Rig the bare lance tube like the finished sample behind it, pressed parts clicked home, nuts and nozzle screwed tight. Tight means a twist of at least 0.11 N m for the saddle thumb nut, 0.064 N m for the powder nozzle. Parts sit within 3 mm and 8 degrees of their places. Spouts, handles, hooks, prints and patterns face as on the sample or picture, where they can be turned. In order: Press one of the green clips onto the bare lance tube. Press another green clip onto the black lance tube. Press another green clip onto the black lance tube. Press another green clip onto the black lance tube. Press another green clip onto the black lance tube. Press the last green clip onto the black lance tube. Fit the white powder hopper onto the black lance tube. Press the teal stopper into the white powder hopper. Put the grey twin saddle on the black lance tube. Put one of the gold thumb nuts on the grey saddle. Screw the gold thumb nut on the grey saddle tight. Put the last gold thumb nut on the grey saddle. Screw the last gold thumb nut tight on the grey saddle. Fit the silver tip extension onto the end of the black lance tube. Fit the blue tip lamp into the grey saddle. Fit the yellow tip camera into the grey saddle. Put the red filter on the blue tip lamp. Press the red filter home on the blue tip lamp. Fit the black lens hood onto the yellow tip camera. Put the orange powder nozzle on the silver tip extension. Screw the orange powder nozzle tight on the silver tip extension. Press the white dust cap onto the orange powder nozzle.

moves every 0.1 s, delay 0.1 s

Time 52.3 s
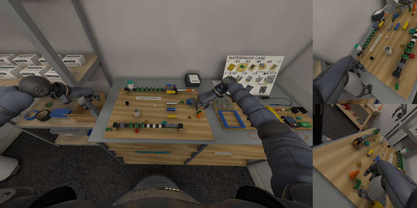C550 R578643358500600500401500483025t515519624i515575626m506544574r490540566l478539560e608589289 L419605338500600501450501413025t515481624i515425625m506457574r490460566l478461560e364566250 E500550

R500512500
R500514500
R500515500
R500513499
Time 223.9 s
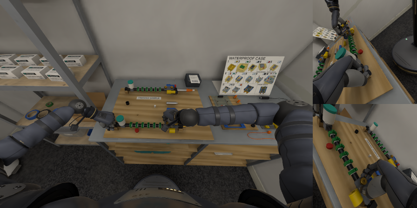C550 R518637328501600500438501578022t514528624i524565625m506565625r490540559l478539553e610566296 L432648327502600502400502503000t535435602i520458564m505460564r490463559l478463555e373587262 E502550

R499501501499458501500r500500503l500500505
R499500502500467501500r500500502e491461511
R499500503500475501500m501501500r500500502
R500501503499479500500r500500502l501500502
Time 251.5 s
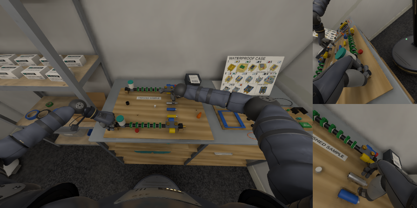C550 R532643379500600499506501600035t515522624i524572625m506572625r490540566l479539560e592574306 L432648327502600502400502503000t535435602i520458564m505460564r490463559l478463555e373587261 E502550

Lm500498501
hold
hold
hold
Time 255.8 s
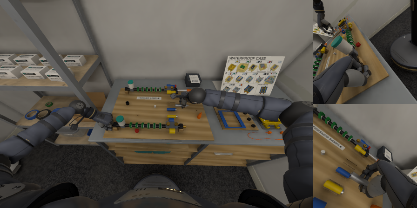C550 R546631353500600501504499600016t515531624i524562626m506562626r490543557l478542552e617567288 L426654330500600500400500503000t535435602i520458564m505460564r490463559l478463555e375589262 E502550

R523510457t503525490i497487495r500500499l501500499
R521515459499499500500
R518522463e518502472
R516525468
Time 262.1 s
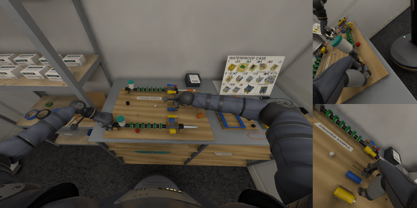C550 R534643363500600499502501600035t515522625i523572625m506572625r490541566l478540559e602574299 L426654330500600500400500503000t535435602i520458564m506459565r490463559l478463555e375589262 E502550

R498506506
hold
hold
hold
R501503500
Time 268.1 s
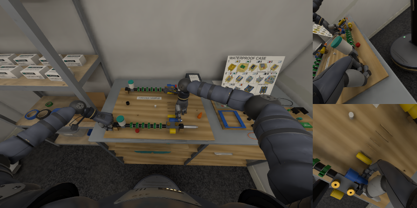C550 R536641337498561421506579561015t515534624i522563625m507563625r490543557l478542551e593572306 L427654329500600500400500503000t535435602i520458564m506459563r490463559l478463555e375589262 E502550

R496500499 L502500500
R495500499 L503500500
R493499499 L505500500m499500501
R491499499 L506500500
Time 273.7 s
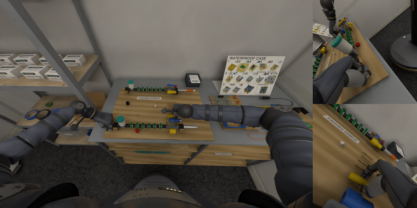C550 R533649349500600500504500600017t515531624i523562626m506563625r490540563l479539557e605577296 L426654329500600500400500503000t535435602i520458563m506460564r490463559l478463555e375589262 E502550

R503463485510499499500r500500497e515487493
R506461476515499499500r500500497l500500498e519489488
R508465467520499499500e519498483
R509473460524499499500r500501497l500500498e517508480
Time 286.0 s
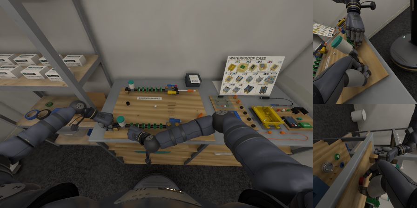C550 R471652323502571571400500503012t514528625i515566626m506543575r490540566l479539560e569593304 L427654329500600500400500503000t535435602i521458564m506460563r490463559l478463555e375589262 E502550

Rt502509497i502491497m500500497r500500497l501500497
Rt501510497i501490497m500500497r500500497
Rt501511498m500500497r500500497l501501497
R500497497m500500497r500500497
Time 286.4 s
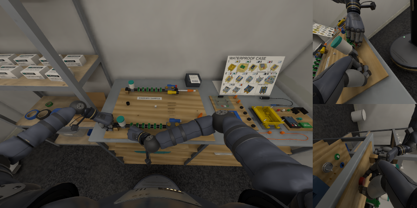C550 R471652323502571571400500503011t515528624i515564625m506544572r490540563l479539557e569593304 L427654329500600500400500503000t535435602i521458564m506460563r490463559l478463555e375589262 E502550

R501493493m500500497r500500497l500500498
R502486490499502500500m500500497r500500497l500500498
R504480488497504501500
R509473492492508504500m500500497r500500497l500501498
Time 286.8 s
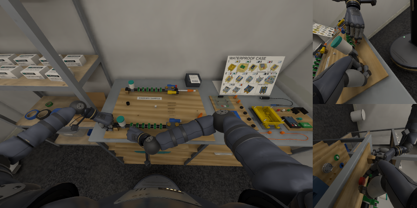C550 R472648319503572570400500505011t515529624i515564625m506544568r491540560l479540554e569593305 L427654329500600500400500503000t535435602i521458564m506460563r490463559l478463555e375589262 E502550

R517469499487512506500e517488503
R523469505483516508500e524486502
R527471509481518509500t500510497m500500497r499501499l500501498e528487499
R529477510480519509500
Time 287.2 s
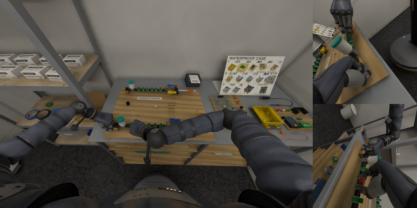C550 R481634319507587549405492529011t515529624i515565625m507544565r491540558l479541552e580587305 L427654329500600500400500503000t535435602i521458564m506460563r490463559l478463555e375589262 E502550

R530481511480520509500
R531485511480520509500m500501499r500501499l500501499
R531488511480519510500
R532491511481519510500
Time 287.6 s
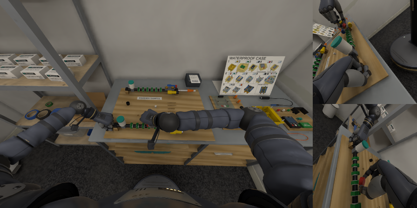C550 R494628323504598519419492558011t515529624i515565625m507545563r490541557l478542551e594585300 L427654329500600500400500503000t535435602i521458564m506460563r490463559l478463555e375589262 E502550

R533493511481520509500r500502499e530492485
R533495510480520509500e529491484
R532496510480520509500
R533499510481519509500
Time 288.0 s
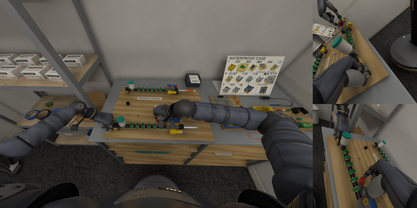C550 R508626326490599490441503580011t515529624i515565625m507545563r490543556l478542551e606582293 L427654329500600500400500503000t535435602i521458564m506460563r490463559l478463555e375589262 E502550

R533500511481519509500
R534502511481520509500
R533504510481520509500
R533506509481520509500
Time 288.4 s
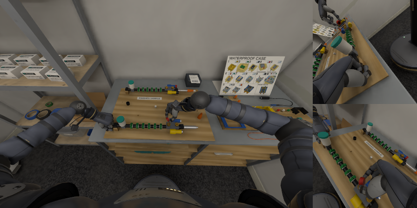C550 R520626329473592470462518591011t515529624i515565625m507545563r490543556l478542551e614581286 L427654329500600500400500503000t535435602i521458564m506460563r490463559l478463555e375589262 E502550

R533507509481520509500
R533510508481519510500
R532512508481519510500
R531516507481520509500
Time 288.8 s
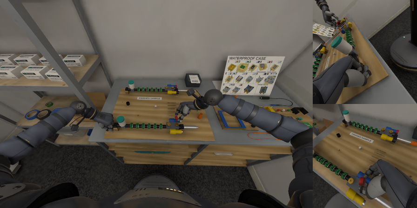C550 R534629332450575458485541590011t515529624i515565625m507545563r490543556l478542551e621580277 L427654329500600500400500503000t535435602i521458564m506460563r490463559l478463555e375589262 E502550

R529520507482519508500
R523524505484516507500e504503491
R517525504488512506500
R510520502494507503500
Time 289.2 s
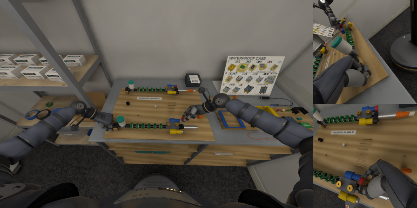C550 R545638335429555457502563578011t515529624i515565625m507545563r490543556l478542551e624582271 L427654329500600500400500503000t535435602i521458564m506460563r490463559l478463555e375589262 E502550

R503514500
R500507500500500500500
hold
hold
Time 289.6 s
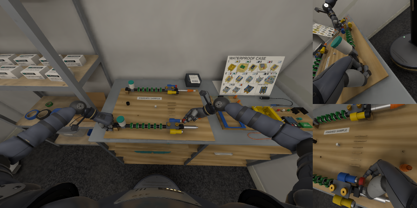C550 R546642335427554457503564577011t515529624i515565625m507545563r490543556l478542551e624583270 L427654329500600500400500503000t535435602i521458564m506460563r490463559l478463555e375589262 E502550

hold
R499500500
R497500500500500501500
R494500500
R492500500500499501500
R493500500500499501500
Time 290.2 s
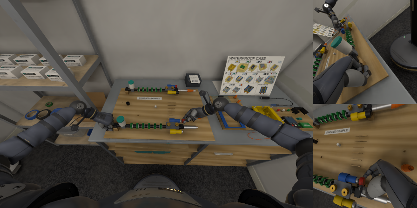C550 R544642335427553457502564577011t515529624i515565625m507545563r490543556l478542551e623584271 L427654329500600500400500503000t535435602i521458564m506460563r490463559l478463555e375589262 E502550

R495500500
hold
hold
hold
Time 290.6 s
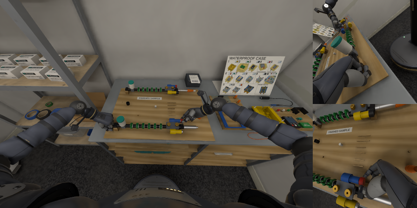C550 R542642335427552457501564577011t515529624i515565625m507545563r490543556l478542551e622585272 L427654329500600500400500503000t535435602i521458564m506460563r490463559l478463555e375589262 E502550

R499500499500502501500t503522492i504478492m500500502r500500501l501499501
R499500497500503501500t505538482i507463481r500499502l501499502
R499499497t507547472i510454470m500500501r500500501l500499501
R498498497
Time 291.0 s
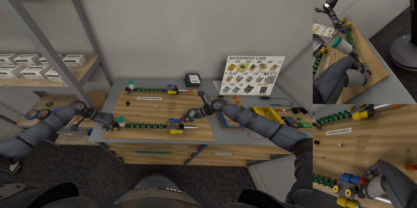C550 R542642334425552459503564577008t515532623i516565625m507545564r490542557l479541552e623585271 L427654329500600500400500503000t535435602i521458564m506460563r490463559l478463555e375589262 E502550

R496497497500501500500t507546473i510452469m500500499r499501499 L502500500
R494498498500501499500t508542475i511449467l500501499 L503500500
R492499499500502499500t507535481i510450471m500500499r500500499 L504500500m500500501
R490499499500502499500t508537478i512446466r500500499 L506500500
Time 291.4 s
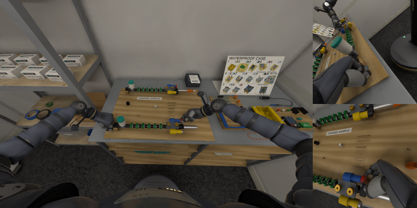C550 R541641334425553460505564576005t514537621i514570625m507545563r490543557l478542551e623584271 L427654329500600500400500503000t535435602i521458564m506461562r490463559l478463555e375590262 E502550

R488499499500502499500 L507500500
R487499499500501499500 L508500499
R486499499500501499500t510540475i512448470 Lm499497504
R487500498500502499500 L508500500
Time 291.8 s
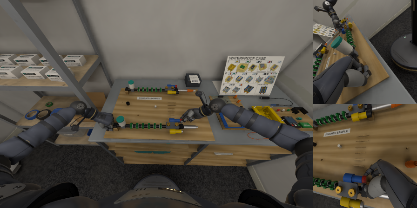C550 R539641334426556463510564576005t510538621i514570624m507545563r490543556l478542551e623584271 L427654329501600500400501503000t535435602i521458564m506462561r490463559l478463555e375590262 E502550

R488500498500502499500 Li500499500m499497505
R489500498500501500500 Lm500497506
R493501498500498503500 L507499499
R498502499500495505500t514537477 L504499499m501497506
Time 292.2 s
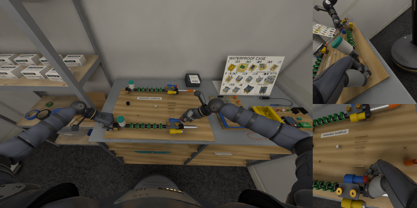C550 R539641334426558465514564576004t507540620i514572624m507545563r490543556l478542551e623583272 L427654329501600500400501502000t535435602i521458564m505461561r490463559l478463555e375590262 E502550

R501502499500494506500 L502500499
R502502499500495505500 L500500499m500497505
R501502499500497503500 L500500500
hold
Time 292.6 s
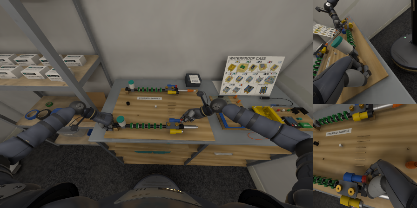C550 R540641334425553461505564577004t510539621i514572624m507545563r490543556l478542551e624584270 L427654329501600500400501503000t535435602i521457564m505459566r490463559l478463555e375590262 E502550

hold
L502500499
hold
R498501500
R497501500
R495501500500500500500t509538476 L504500499m501499501
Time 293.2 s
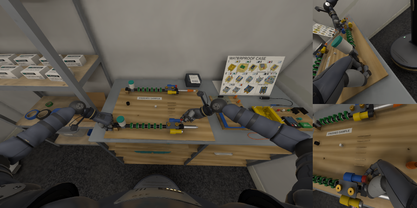C550 R540641334425553460505564577004t511539621i514571624m507545563r490543556l478542551e624584270 L426654329500600500400500503000t535435602i521457564m505458566r490463559l478463555e375589262 E502550

R492501499500501499500 L506500499
R490501499500501499500 L508500500m501500500
R488501499500502499500 L509500500m499500500
R486501499499502499500e496500507 L509500500m500500501
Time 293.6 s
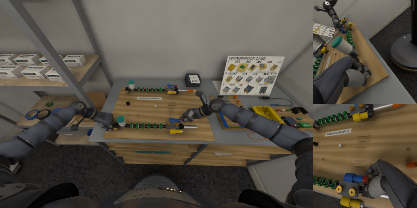C550 R539641334425555462508564577004t507540620i514571624m507545563r490543556l478542551e623584271 L427654329500600500400500503000t535435602i521457564m506460564r490463559l478463555e375590262 E502550

R484501499 L510500500
R484502499500501500500 Lm500498503
R485502498500502499500 L509500499i500501500m500498503
R488502498500502499500
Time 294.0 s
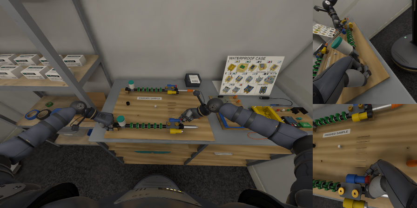C550 R537641335426557465514564576002t503541619i515570624m507545563r490543556l478542551e623583273 L428654329501600500400501502000t535435602i521458563m506461561r490463559l478463555e375590262 E502550

R489502498
R493503498500497503500 L506500499m499498504
R497503498500495505500 L504500499
R501503499500494506500 L500500500m499497505
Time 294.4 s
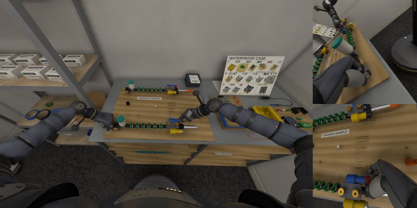C550 R537641334426558465514564576001t503541619i515570624m507545563r490543556l478542551e623583273 L428654329501600500400501502000t535435602i521458564m506461561r490463559l478463555e375590262 E502550

R503503499500494506500 L498500499m500497505
L498500499m500497505
hold
hold
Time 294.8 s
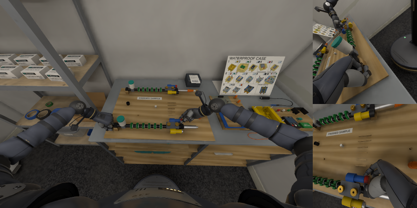C550 R538641334425553461506564576003t506540620i515570624m507545563r490543556l478542551e623584272 L427654329501600500400501503000t535435602i521458564m505458566r490463559l478463555e375590262 E502550

Lm500499502
Rt510529485i507458482
Rt504511497i502485497
R499502499t500499500i500501500
Rt500499500i499504500 Lm500500501
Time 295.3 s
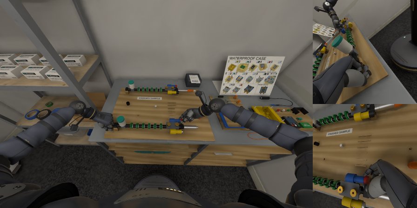C550 R539641334425553461506564576004t505538620i516569625m507545563r490543556l478542551e623584272 L426654329500600500400500503000t535435602i521458564m505458567r490463559l478463555e375589262 E502550

Rt500498500i499505500 Lm500501500
Rt501497500 Lm500500499
R499502499i500503500 Lm500500499
R501502500t500496501i500501500 Lm500500498
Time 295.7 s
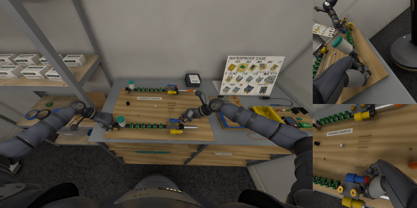C550 R538641334425553461506564576007t505538619i515574625m507545563r490543556l478542551e623584272 L426654329500600500400500503000t535435602i521458564m505459566r490463559l478463555e375589262 E502550

R504502501500499500500t500496501i500498500 Lm500501498
R508502502500498500500i500495500
R512502503500498499500t499497500i500494499 Lm500501498
R514502503500498499500 Lm500501500
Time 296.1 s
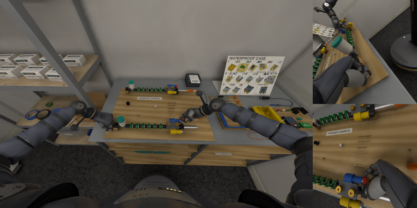C550 R541642335426554459504564576010t507533620i515571624m507545563r490543556l478542551e623584272 L427654329500600500400500503000t535435602i521458564m505460564r490463559l478463555e375590262 E502550

R513501503500498500500t498500499i500497499
R509501502t499502499
R505500501t500504498 Lm500499500
R502500500t501505498i501498500
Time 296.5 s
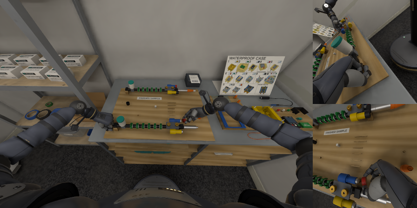C550 R545642336427554458503564576010t505532620i515569624m507545563r490543556l478542551e623583271 L427654329500600500400500503000t535435602i521458564m505460564r490463559l478463555e375590262 E502550

Rt501505498
Rt501505498i500497500
Rt502505499i500496500
Rt502505499
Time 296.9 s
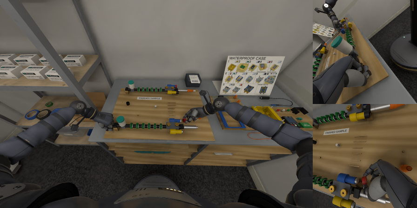C550 R546642336427554458503564577007t505535618i515570624m507545563r490543556l478542551e624583271 L427654329500600500400500503000t535435602i521458564m505459564r490463559l478463555e375590262 E502550

Rt502505499i500495499
R500500500499500499500t502506499
R500499499499502498500t502506498i500494498
R499499499498504498500i501493498
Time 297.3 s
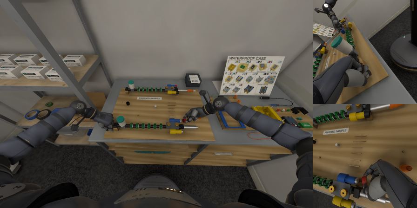C550 R546642336427554458504565576007t505536619i515570625m507545563r490543556l478542551e624583271 L427654329500600500400500503000t535435602i521458564m505459564r490463559l478463555e375590262 E502550

R498499499496506497500
R497499499494508496500
R497499498494509495500t503507498i501492499
R497500498494509495500
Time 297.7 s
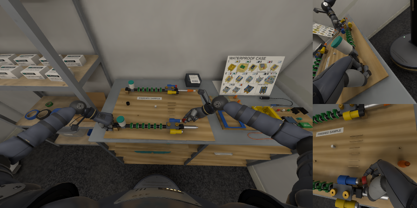C550 R545642335426555462517570569007t506536618i515570624m507545563r490543556l478542551e624582272 L427654329500600500400500503000t535435602i521458564m505459564r490463559l478463555e375590262 E502550

R497499499494509495500i501491498
R497499498493508495500
R497499498494508495500e498495507
R497499499495507496500t503508498i501491498
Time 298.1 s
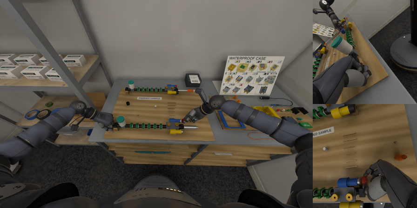C550 R543642334425558466530574560007t506536619i515570624m507545563r490543556l478542551e623581274 L427654329500600500400500503000t535435602i521458564m505459564r490463559l478463555e375590262 E502550

R499499500496505497500i501490498
R499500499
Rt502509497
R500500500500500500500i501490497
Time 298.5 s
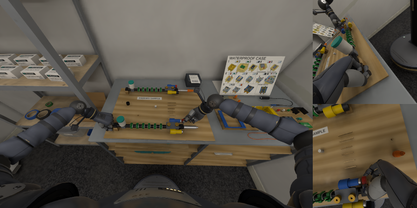C550 R543641334425558468535575555007t506536619i515569624m507545563r490543556l478542551e622580275 L427654329500600500400500503000t535435602i521458564m505459564r490463559l478463555e375589262 E502550

hold
Rt503510497i501489497
hold
hold
R499500500500500501500
